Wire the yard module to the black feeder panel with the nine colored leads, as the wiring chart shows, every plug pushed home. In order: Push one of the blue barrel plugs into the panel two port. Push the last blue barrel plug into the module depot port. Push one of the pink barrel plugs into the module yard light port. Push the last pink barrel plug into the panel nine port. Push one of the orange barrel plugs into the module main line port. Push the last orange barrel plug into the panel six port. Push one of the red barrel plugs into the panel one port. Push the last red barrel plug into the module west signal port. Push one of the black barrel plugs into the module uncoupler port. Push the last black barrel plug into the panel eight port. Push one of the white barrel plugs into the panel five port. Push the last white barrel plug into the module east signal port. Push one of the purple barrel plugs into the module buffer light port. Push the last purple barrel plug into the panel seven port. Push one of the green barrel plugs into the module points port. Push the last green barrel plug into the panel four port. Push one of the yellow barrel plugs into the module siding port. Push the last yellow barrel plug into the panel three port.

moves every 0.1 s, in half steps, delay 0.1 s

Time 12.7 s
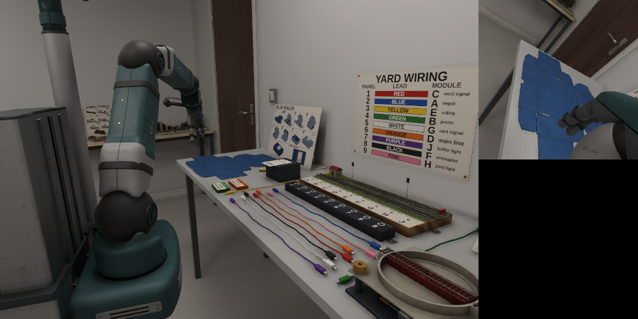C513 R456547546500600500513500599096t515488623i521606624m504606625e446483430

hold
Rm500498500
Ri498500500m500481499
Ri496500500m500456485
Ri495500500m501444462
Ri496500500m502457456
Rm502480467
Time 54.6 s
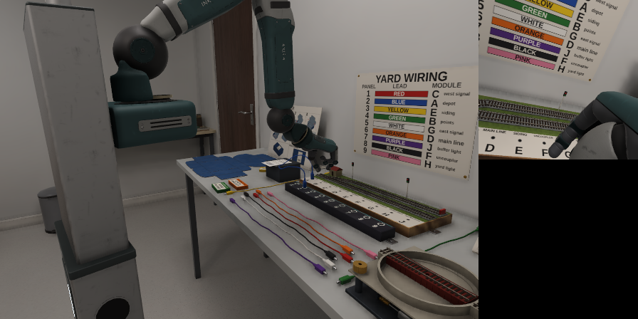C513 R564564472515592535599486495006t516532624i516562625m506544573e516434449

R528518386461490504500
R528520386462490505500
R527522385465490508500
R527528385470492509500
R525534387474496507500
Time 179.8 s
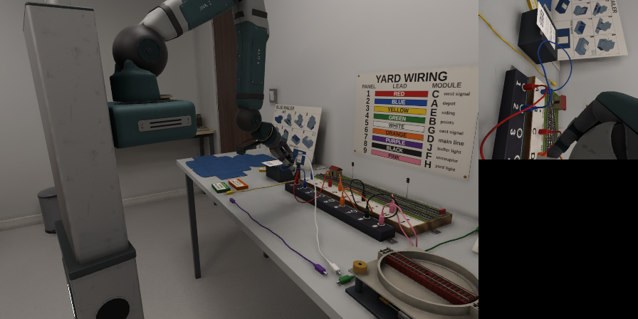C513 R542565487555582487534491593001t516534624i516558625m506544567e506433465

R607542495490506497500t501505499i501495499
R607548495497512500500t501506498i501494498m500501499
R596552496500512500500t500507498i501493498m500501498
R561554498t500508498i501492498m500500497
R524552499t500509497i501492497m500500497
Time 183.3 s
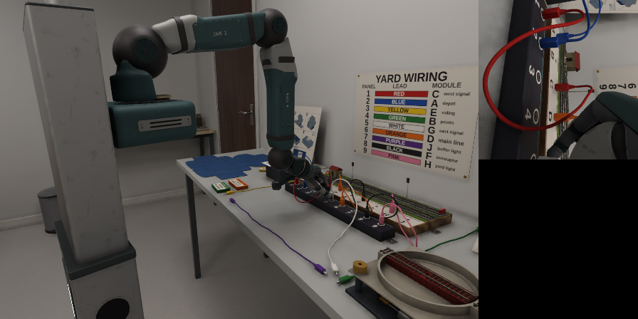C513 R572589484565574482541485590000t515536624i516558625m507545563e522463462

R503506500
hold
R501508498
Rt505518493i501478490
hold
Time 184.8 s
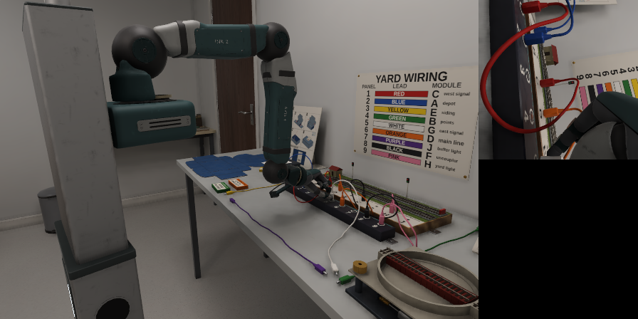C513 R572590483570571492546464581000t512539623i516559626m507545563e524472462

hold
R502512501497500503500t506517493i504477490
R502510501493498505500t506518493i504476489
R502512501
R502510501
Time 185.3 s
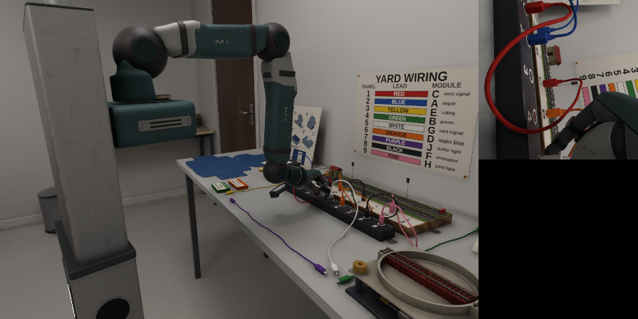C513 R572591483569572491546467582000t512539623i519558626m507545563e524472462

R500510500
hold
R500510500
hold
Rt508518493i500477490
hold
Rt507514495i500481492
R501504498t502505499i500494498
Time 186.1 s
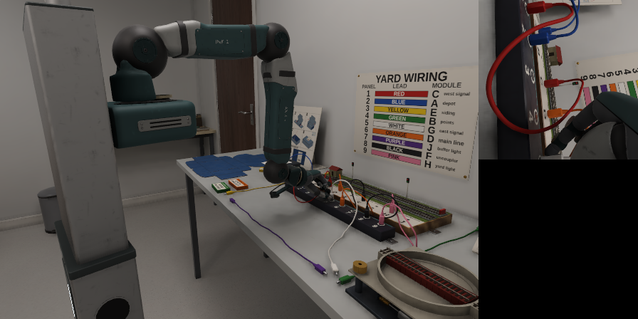C513 R572591484569572491546467582000t511540622i519558626m507545563e524472462

R500498500t500499500i501501500
R496492499t500497500i501503500
R489484501500498500500
R471466504500496500500
R454444506500494500500
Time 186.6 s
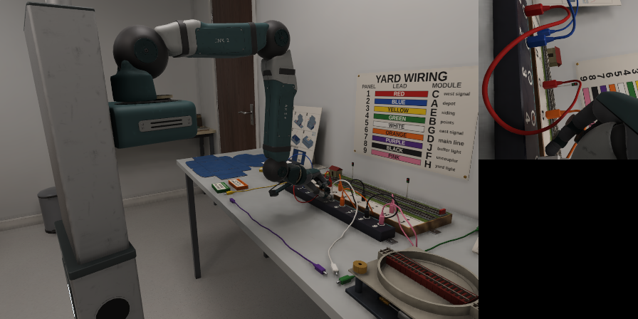C513 R570590484568572491546467583002t511537623i520562626m507545563e523470462

R438426504500492500500t502498501i499500500m500499504
R429416499500492500500t503497501i497500499m500499506
R429418476499496502500t503496501
R435428450497502503500t502497501i497500500m500500506
R452448420496512505500i498500500m500500505
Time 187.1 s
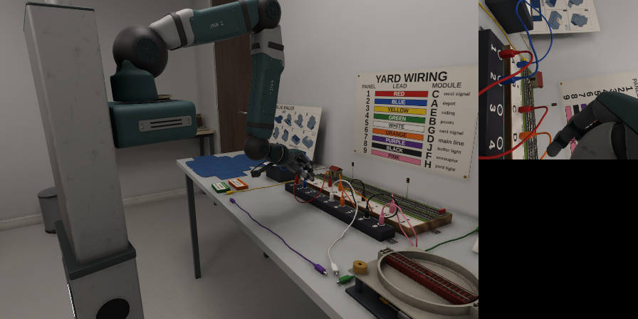C513 R555571483568573494542468585004t513534623i517562625m507544568e518451464

R468468397497520507500t501499501m500500502
R483490385495526509500m499500502
R491506382493528512500m499500502
R499524383492530516500
R504536384492530519500
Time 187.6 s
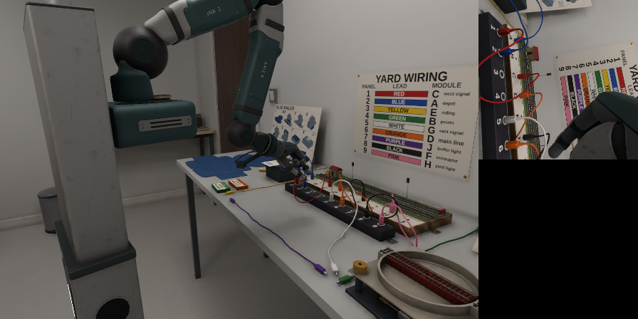C513 R546564457561577480558474578006t515532625i516562625m506544573e520443451

R510546387494530521500
R511552388494530521500
R512556391495530522500
R512556391496530520500
R511554395499530514500
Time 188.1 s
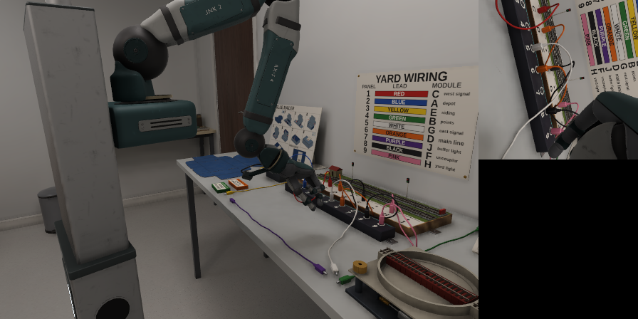C513 R547576429538585463579491560006t515532625i516562625m506544574e526446430

R508552401498528512500
R506542420501522508500
R504530441501516506500
R501516467
R501504486499502502500
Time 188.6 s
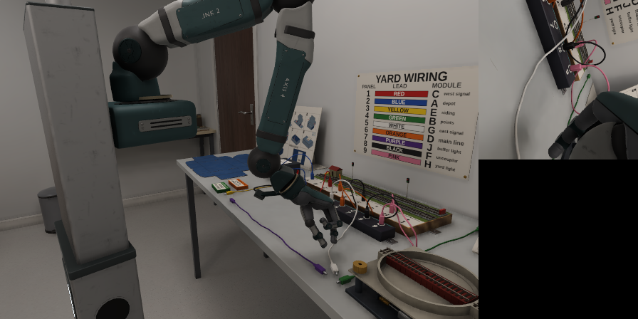C513 R548589407521588456591499542006t515532625i516562625m506544574e529454412

R501500496
hold
hold
hold
R502504491513516503500
R504510485525530505500
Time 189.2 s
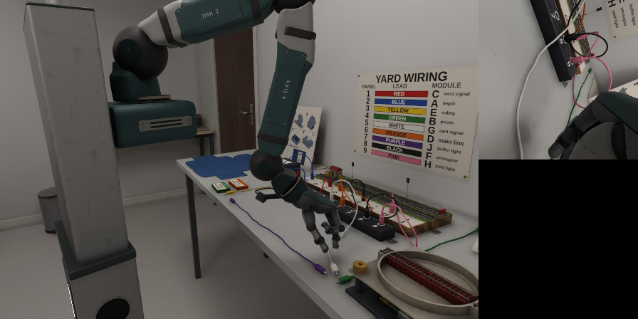C513 R548589405520587456591500541006t515532625i516562625m506544574e528454411

R508514481532540505500
R506516479533542507500
R508516478532544505500
R506518479530542504500
R504526485520530504500
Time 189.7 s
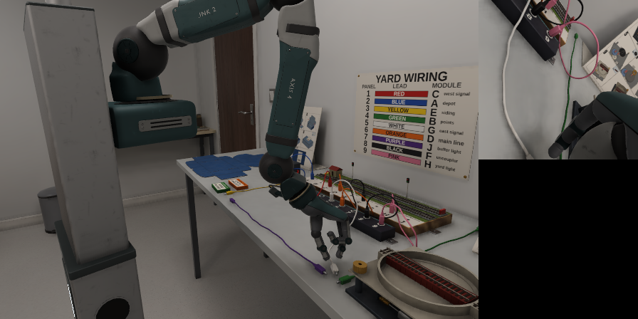C513 R549593401505596474599498512006t515532625i516562625m506544574e527454406

R501532493510514503500
R500524497
R501510498
hold
hold
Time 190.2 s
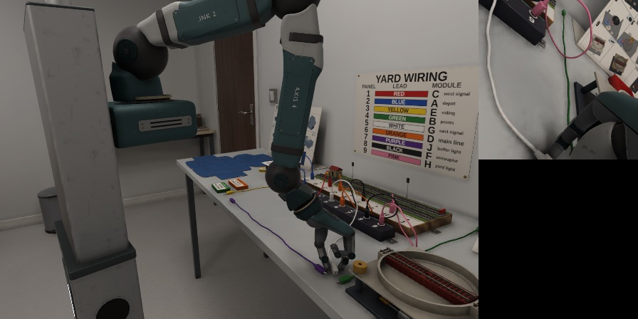C513 R550599399499599486600500493006t515532625i516561625m506544574e528458403

Rt500506500i500496500
hold
Ri500495500
Rt501503499i500499500
hold
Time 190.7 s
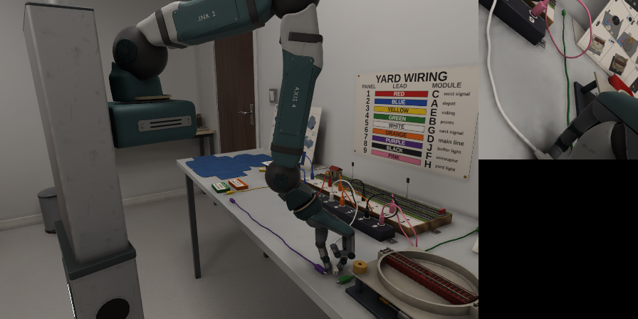C513 R550599399499599486600500493002t515534625i516559626m506544574e528458403

Rm500500499
R499504502494492498500
R497504503486480499500
R499504504477468500500
R498504506470462499500
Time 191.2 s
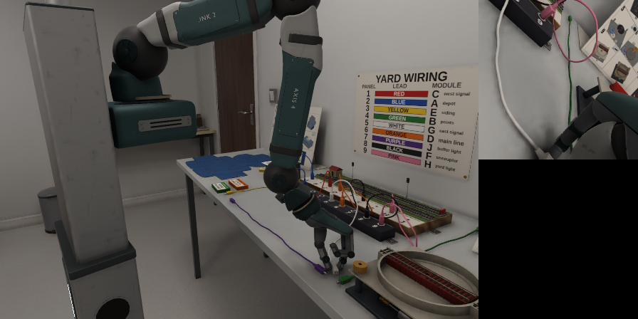C513 R550599399501598480600500502002t516535625i516559626m506544573e528458404

R497506507467460493500
R495506506465458492500
R495506506464460491500
R495508506462462487500
R493508505463466483500
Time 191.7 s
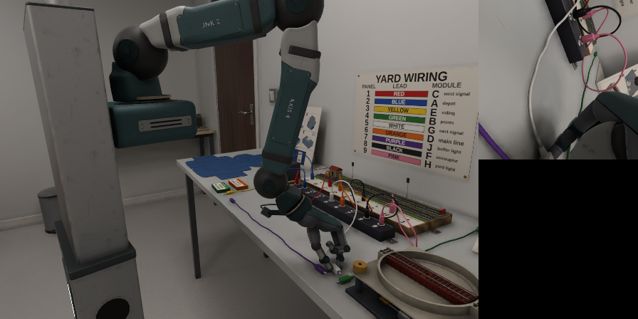C513 R549599400518587454593500537002t515535624i516560626m506544573e530463406

R492508506460468480500
R493510505461470478500
R493510505462476477500
R495508503471482482500
R496504502485492490500
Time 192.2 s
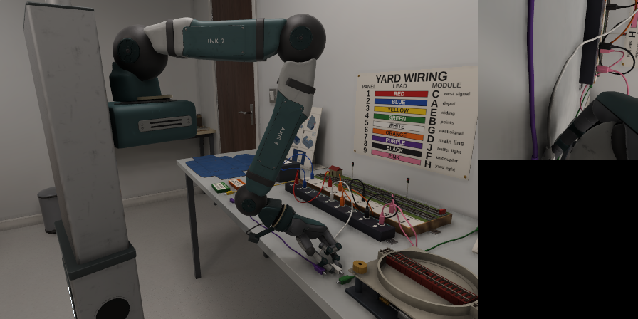C513 R549599400544565438582499558002t515535624i515560626m506544573e532478409

hold
hold
hold
hold
hold
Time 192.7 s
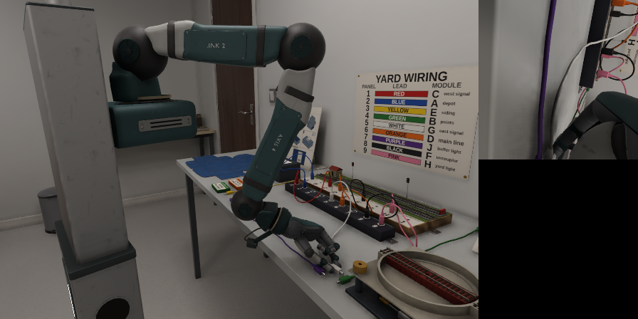C513 R549600400549559436580500561002t515536624i515560626m506544573e532482409

R503466503500500500500t500503499i501495498m500499499
R506432508506502499500t500507498i501492497m500499497
R520420526526508500500t500508498i501491497
R536426545544514500500t501510497i502491497m500500497
R545434555554518500500m500500497
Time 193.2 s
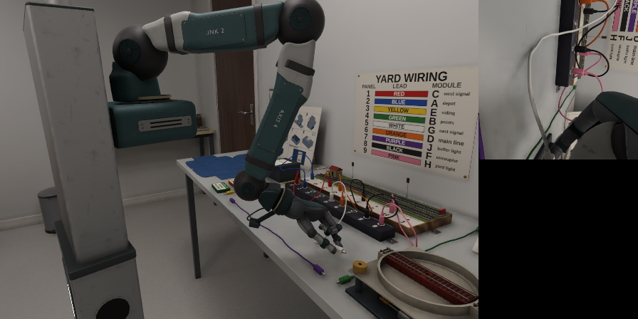C513 R551587404547567442582492557000t514536624i516558625m506543571e532470411

R547440559558520501500t501507498i501495498m500500497
R546444558557522503500t501507498i500493498m500500497
R541446554556524504500t501508498m500500497
R537452546556528504500t502509497i501491497m500500497
R532460539556530504500m500500497
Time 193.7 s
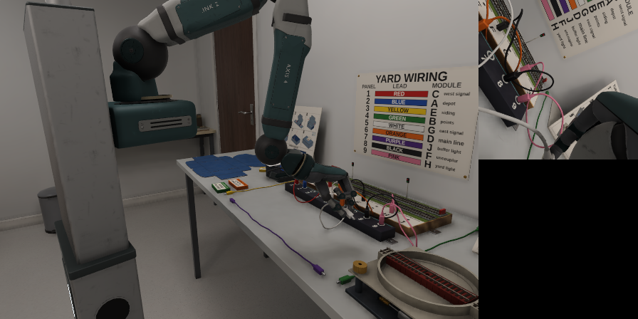C513 R562573419537589474591471530000t514536624i516558625m506544567e527446420

R529468531555532506500m500500497
R522474523552532506500m500501498
R516480515550534505500
R510488510549536506500
R507492503549538506500
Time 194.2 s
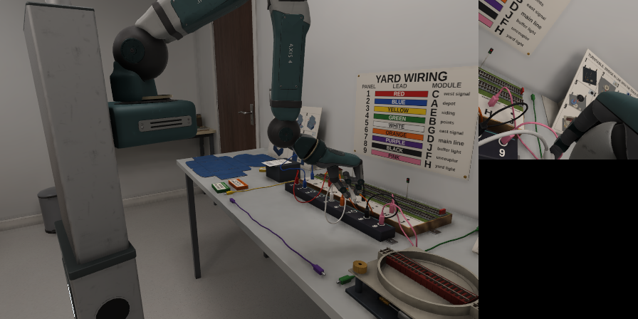C513 R568566427530595509595472487001t514536624i516558625m506545563e522437423

R506496499547538505500t502507498i501495498
R509502505547538505500t501506499m500500501
R520508516546536507500t501504499i500497499m500500502
R544516544541524507500m500499503
R565524569532512505500m500499503
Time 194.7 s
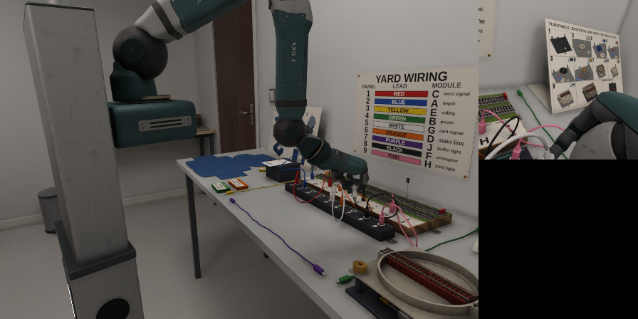C513 R572566431532587539585492448001t515535624i516559625m506545564e522436423

R577528583519500502500t501505499i501495499
R580526586509490502500t501506499
R580526586502486501500t501507498i501493498m500501499
R579528587500484500500i501492498m500501498
R576532585498486499500t501508497i501491497
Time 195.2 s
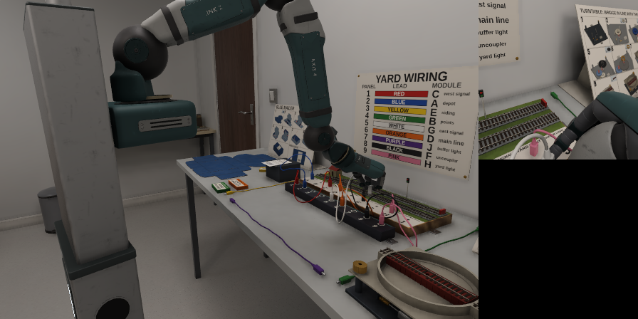C513 R592573453528582550587501451000t515536624i516559625m506544566e526446434

R566536574498488499500t501509497m500500498
R542544547t502509497m500500498
R517548517
R503534503500500497500
Rt501508498i501493498
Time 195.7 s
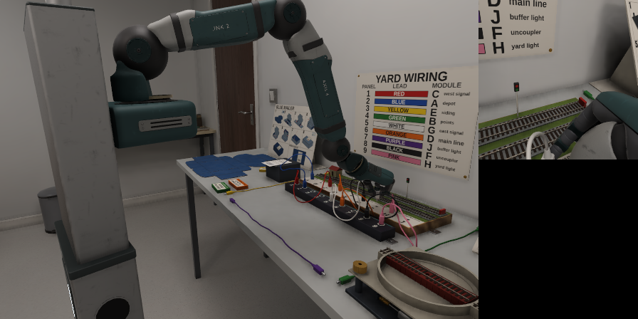C513 R603584466524582552591500458001t515536624i516558625m506545563e529461441

Rt501505499i501496499
Rt501504499m500500502
Rm500500503
Ri500496499
Rm500499502
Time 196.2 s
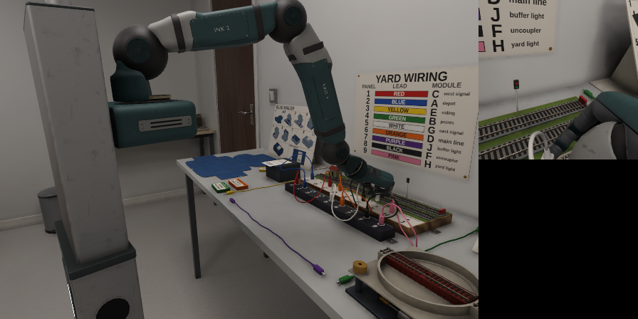C513 R604585466525582552591500458001t515535624i516558625m506545565e530463441

R500506500499500502500
R503514503497498503500
R503516503
R502512501
R498508499499498502500
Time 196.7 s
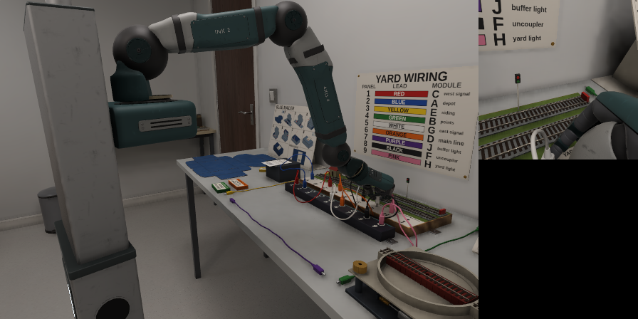C513 R604587467523583551591500458001t515535624i516559626m506544567e530465441

R498506499495496503500
R500504497488490506500t500506499m500500501
R503502497484486507500t500505499
R501502498488490506500t500506498
Rt500507498i501494498m500501500
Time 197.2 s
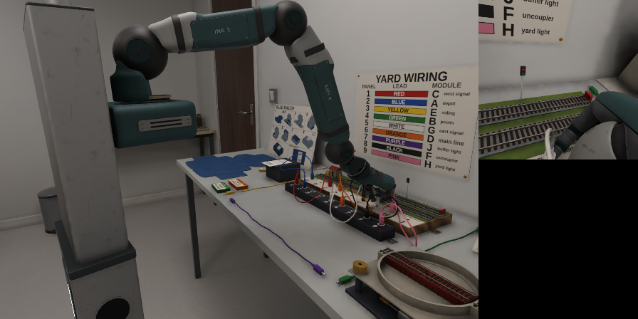C513 R604588466516588545594501465000t516536625i516559626m506543567e530464441

Rt500506498m500501499
Rt500507498
Ri501493498m500500498
Rt500509497i501491497
R497502500498498499500t501515495i503485495
R497504500498496496500t502521492i504479492m500500499
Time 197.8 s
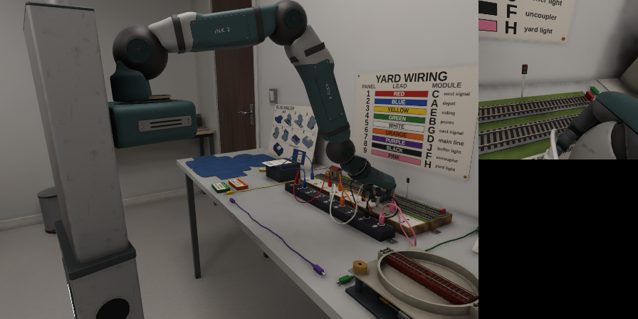C513 R604588466516588545594501466000t516537624i516559625m506544566e530464441

Rm500501498
R499506502
R500508500i500480491
R500508500500500500500m500500499
R500510500
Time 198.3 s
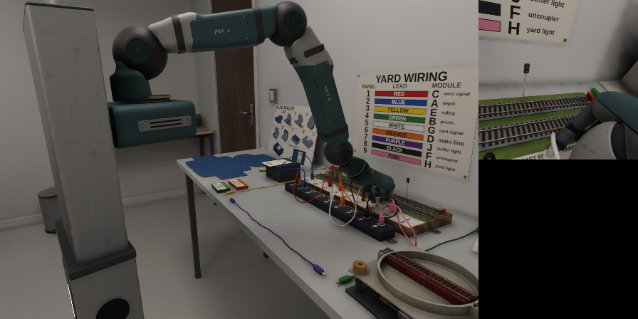C513 R603589466517588544594498467000t515537624i517558626m506545563e530465441

R500514500
R499516502498498499500
R497516500
R497518500498498499500
R497518500
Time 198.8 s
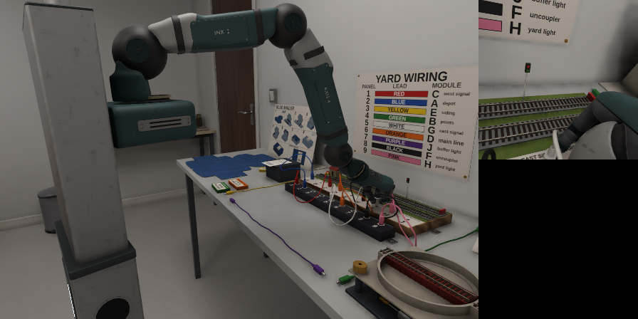C513 R603590466518588544595497468000t516537624i516558625m507545563e530466442

R499518502500500500500
hold
hold
hold
hold
R497504500t501521492
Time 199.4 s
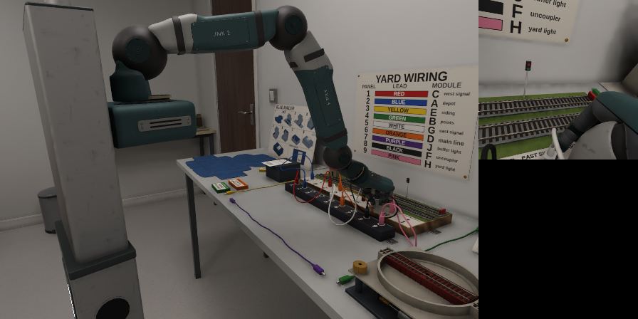C513 R603591466519588544595496468000t516537624i516558625m507545563e530467442

R498498499t501517494i503484494m500500502
R497492497t500506498i501494498m500498504
R495482491t499497500i499502500m500499509
R492458481500502500500t499495500i499503500m500499505
R487430469500504500500t499494500i499503500m500500503
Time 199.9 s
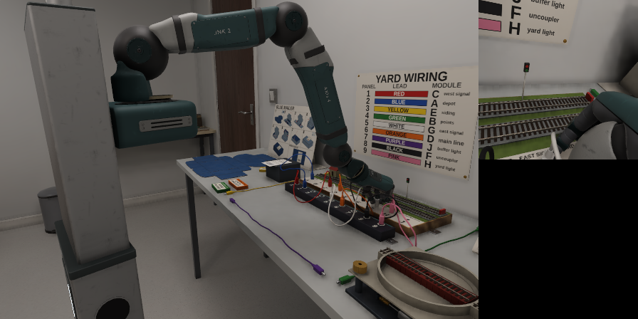C513 R603588465518588543595496468001t516536624i516560626m507543569e530465441

R482410459500506500500m500500502
R477404453500506500500t500498500i500501500
R466410441496504499500m500500502
R452422430490502500500t500501500m500500502
R436448420484498500500m500500502
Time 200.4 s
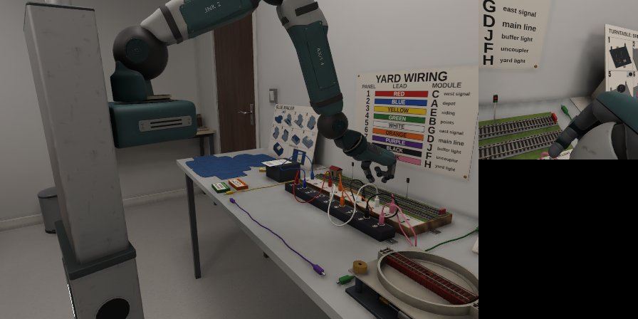C513 R596566452521589540593494463007t515531624i516562626m507543572e524443435

R427474415478496498500
R422496416473490499500
R421510420467484499500
R425522431459476500500
R433534446453468501500
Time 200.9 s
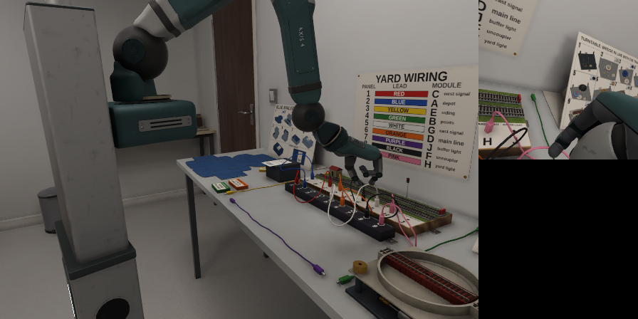C513 R576562430520596520595485474006t515532624i516562626m507543574e518431425

R442540458450464501500
R447542464452462502500
R448542466452462502500
R448544466452462502500
R442550460452464502500
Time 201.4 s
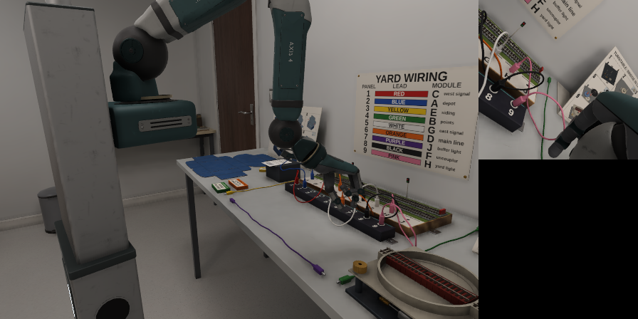C513 R563571420519597487598482510006t515532624i516562626m507543574e522436420

R437554454453468503500
R432556447458474504500
R432556444463482504500
R444548452472490503500
R458534463482494503500
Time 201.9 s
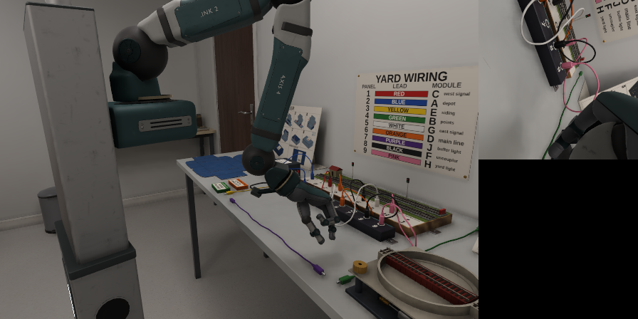C513 R545586405524586454591497541006t515532624i516562626m507543574e528452412

R476518478490498502500
hold
hold
hold
hold
R498524493504504501500
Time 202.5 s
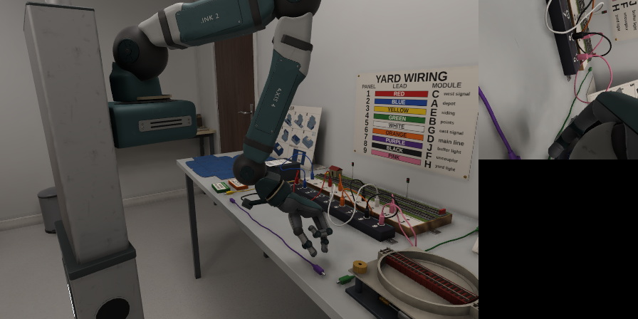C513 R541589401524583450590500543006t515532624i516562626m507543574e529459407

R496546489506508502500
R496550492506506502500
R497538497
R500520500
R500506500500500500500
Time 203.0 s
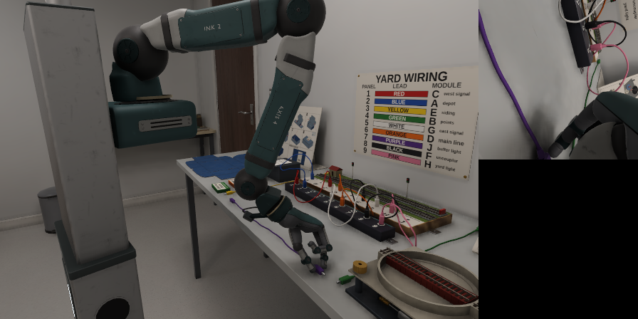C513 R540599400520585451592500539006t515532624i516562625m507543574e530467405

hold
Ri499500500
R500502500t500505500i500495500
hold
hold
Rt500501500
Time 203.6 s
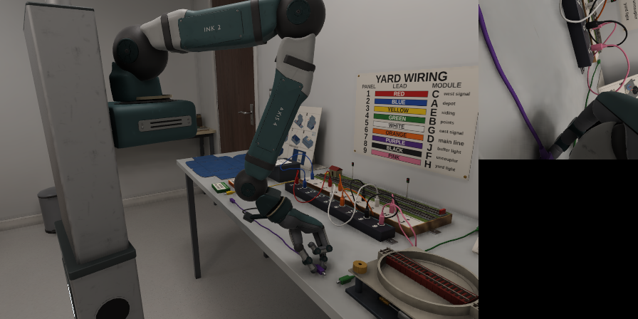C513 R540599400521585451592500539002t515535624i515560626m507543574e530468405

R498502499498498499500
R497504500491492495500m500500499
R496506502481484492500
R495506503472478487500
R495508503465474482500
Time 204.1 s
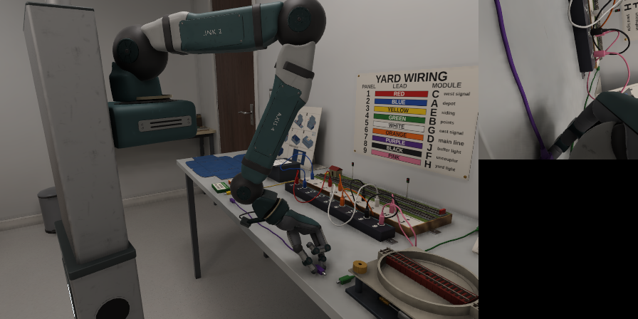C513 R540599400529579445589500546002t515535625i516559626m507543573e531471406

R495508503465476479500
R493508502470482480500
R496506502482490488500
hold
hold
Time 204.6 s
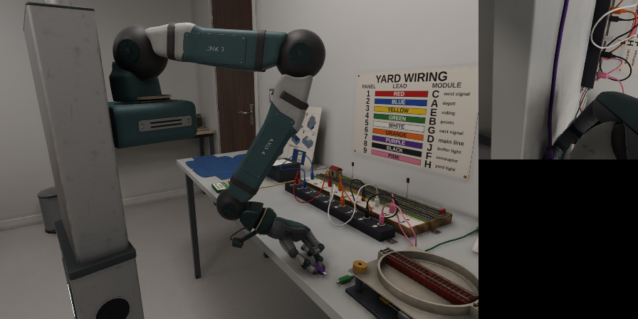C513 R539600400547560435581500559002t515534625i516559626m507543573e531485408

hold
Ri500499499
Rt501502499
R500500500t501503499i500497499
R502476501500500500500t501507498i501493499m500500498
R506442502503500500500t502511497i502489497m500500497
R528426507517506498500t501508498i501492498m500500497
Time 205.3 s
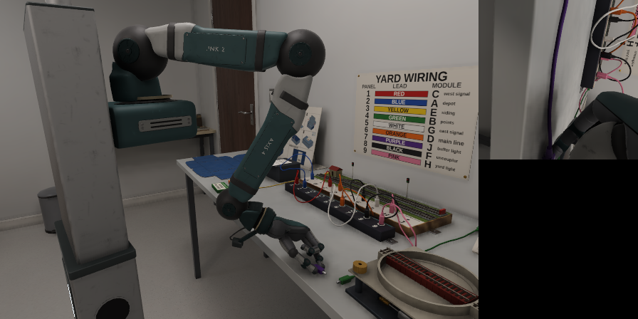C513 R540598400548559435581500559001t515535624i516559626m507543572e532484408

R559428517537516496500t501506498i501494498m500500497
R580436522551522495500i501495498m500500497
R588442525555524496500m500500497
R586446524557526497500
R584448524555528499500t500505499i500495499
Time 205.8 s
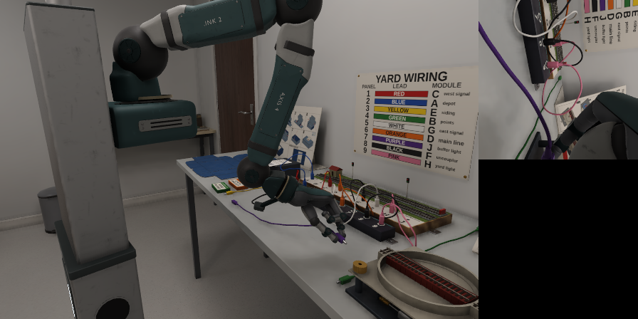C513 R554581405542577451588480544001t515535624i516558626m507544568e530458412

R578452522554528497500t500506499i500494499
R573456518554530497500t501507498i501493498
R564464513554532497500t501508498i501492498m500501499
R556470510552532499500t501509497i501491497m500501498
R547476505551532498500t501510497m500501497
